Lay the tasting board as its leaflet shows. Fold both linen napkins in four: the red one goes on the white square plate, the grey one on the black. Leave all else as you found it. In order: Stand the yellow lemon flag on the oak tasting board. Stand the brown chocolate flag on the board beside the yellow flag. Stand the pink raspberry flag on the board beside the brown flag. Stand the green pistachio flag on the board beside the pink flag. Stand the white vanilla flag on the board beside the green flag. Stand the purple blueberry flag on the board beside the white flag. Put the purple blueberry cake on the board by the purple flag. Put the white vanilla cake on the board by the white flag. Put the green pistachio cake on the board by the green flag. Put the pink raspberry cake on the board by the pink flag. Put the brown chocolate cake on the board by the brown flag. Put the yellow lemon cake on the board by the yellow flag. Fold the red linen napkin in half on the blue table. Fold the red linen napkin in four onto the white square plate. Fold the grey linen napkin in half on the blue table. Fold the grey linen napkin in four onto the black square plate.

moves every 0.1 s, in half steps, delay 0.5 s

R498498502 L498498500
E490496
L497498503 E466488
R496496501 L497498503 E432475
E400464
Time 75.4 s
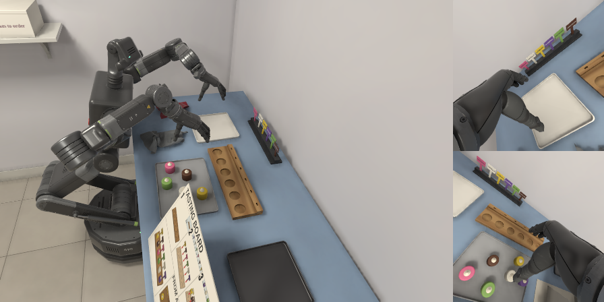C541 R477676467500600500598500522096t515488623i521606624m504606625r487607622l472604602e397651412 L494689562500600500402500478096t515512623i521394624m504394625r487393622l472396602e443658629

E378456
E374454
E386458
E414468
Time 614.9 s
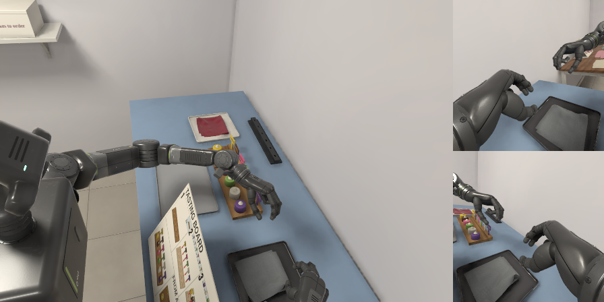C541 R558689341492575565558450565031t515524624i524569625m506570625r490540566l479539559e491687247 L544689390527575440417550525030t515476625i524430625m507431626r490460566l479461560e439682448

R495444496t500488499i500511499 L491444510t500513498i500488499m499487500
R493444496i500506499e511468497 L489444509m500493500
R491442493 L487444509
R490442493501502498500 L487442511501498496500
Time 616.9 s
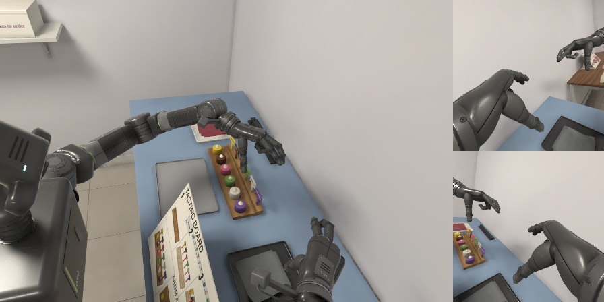C541 R552643337503574567555443561096t515488623i524606624m506606626r490540566l479539559e496667242 L534643399538574444421557523096t515512623i524394624m507394626r490460566l479461560e435661457

B478509500
B469512500
B461516500
B454519500
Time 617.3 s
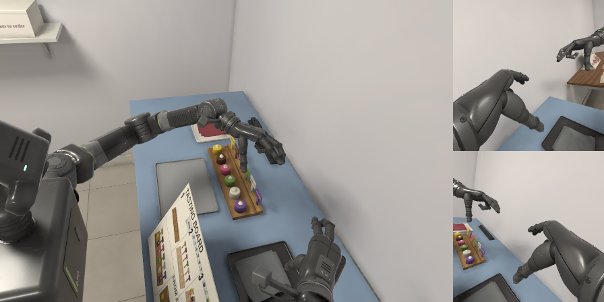C541 R552643337503574567555443561096t515488623i524606624m506606626r490540566l479539559e496667243 L534643399538574444421557523096t515512623i524394624m507394626r490460566l479461560e435661457

B447522500
B443523499
B439525499
B436527500
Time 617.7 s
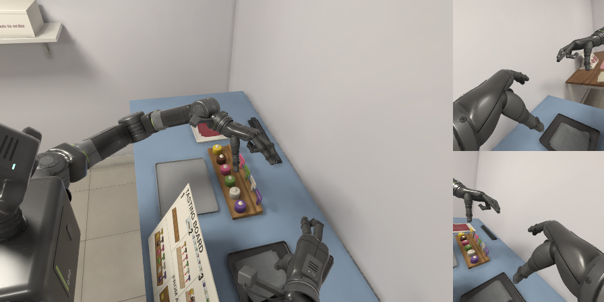C541 R544643337502574567555443561096t515488623i524606624m506606626r490540566l479539559e487667243 L526644400537574444421557523096t515512623i524394624m507394626r490460566l479461560e425661458

B434527500
B434527500
B435527500
B437526500
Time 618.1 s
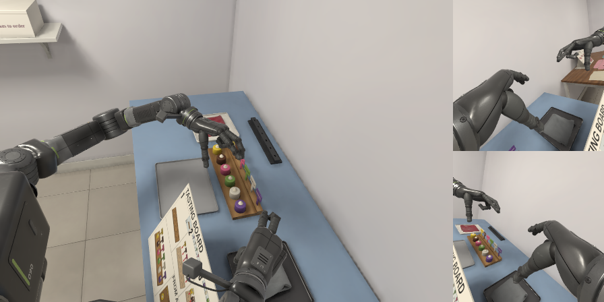C541 R521643340503574567555443561096t515488623i524606624m506606626r490540566l479539559e464667246 L503643403538574444421557523096t515512623i524394624m507394626r490460566l479461560e403661461

B440524499
B446522499
B451520500
B458517500
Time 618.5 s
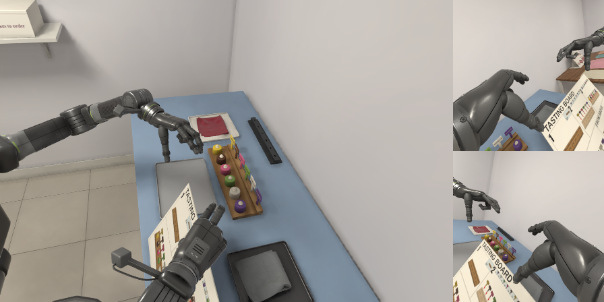C541 R491643344503574567555443561096t515488623i524606624m506606626r490540566l479539559e435667249 L473643406538574444421557523096t515512623i524394624m507394626r490460566l479461560e374661464

B465514500
B474511500
B483507500
B492503500
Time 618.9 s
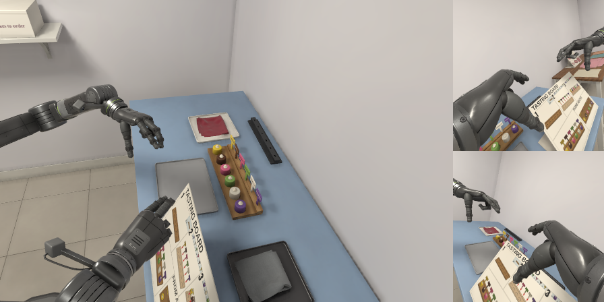C541 R464643347503574567555443561096t515488623i524606624m506606626r490540566l479539559e408667252 L446643409538574444421557523096t515512623i524394624m507394626r490460566l479461560e347661467

hold
hold
hold
hold
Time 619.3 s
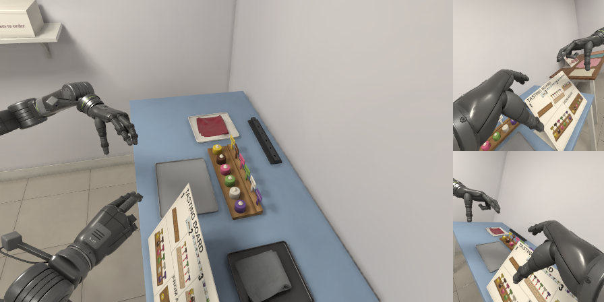C541 R447643349503574567555443561096t515488623i524606624m506606626r490540566l479539559e391667254 L429643411538574444421557523096t515512623i524394624m507394626r490460566l479461560e331661469

hold
hold
hold
hold
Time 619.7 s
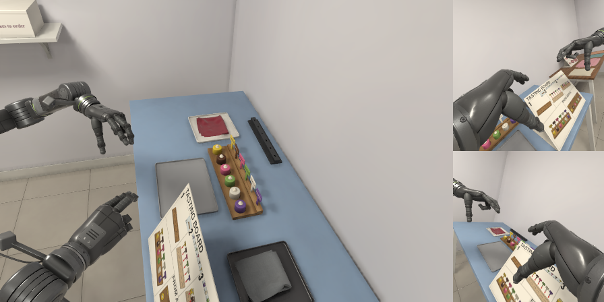C541 R446643349503574567555443561096t515488623i524606624m506606626r490540566l479539559e389667255 L428643411538574444421557523096t515512623i524394624m507394626r490460566l479461560e329661469

hold
hold
hold
hold
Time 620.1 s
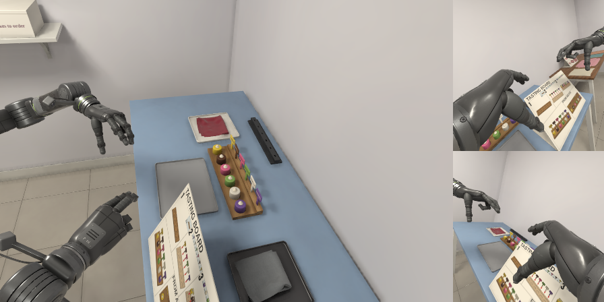C541 R445643349503574567555443561096t515488623i524606624m506606626r490540566l479539559e389667254 L428643411538574444421557523096t515512623i524394624m507394626r490460566l479461560e328661469

hold
hold
hold
hold
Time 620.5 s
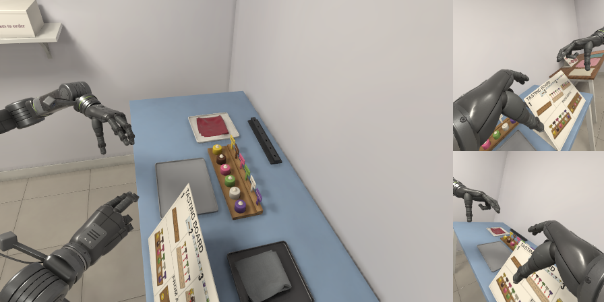C541 R446643349503574567555443561096t515488623i524606624m506606626r490540566l479539559e389667254 L428643411538574444421557523096t515512623i524394624m507394626r490460566l479461560e329661469

hold
hold
hold
hold
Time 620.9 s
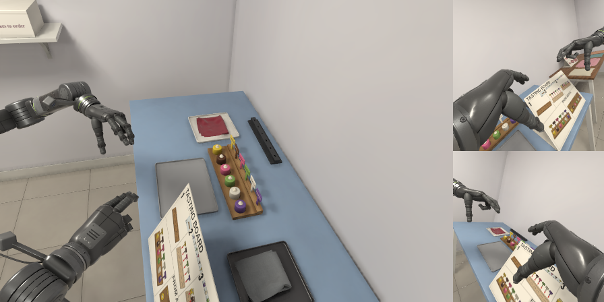C541 R446643349503574567555443561096t515488623i524606624m506606626r490540566l479539559e389667254 L428643411538574444421557523096t515512623i524394624m507394626r490460566l479461560e329661469

hold
hold
hold
hold
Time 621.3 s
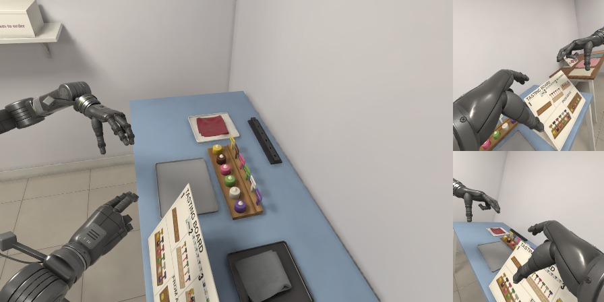C541 R446643349503574567555443561096t515488623i524606624m506606626r490540566l479539559e389667254 L428643411538574444421557523096t515512623i524394624m507394626r490460566l479461560e329661469

done
